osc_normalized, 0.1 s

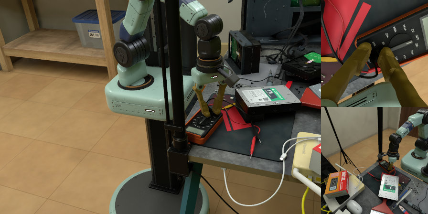R 156 271 42, 5 3 -100, 64 -77 0, 13. Camera 908 479 541, -77 -36 -53, -38 92 -8

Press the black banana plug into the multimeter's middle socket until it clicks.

[0.000, 0.000, 0.000, 0.000, 0.000, 0.000, 0.97]
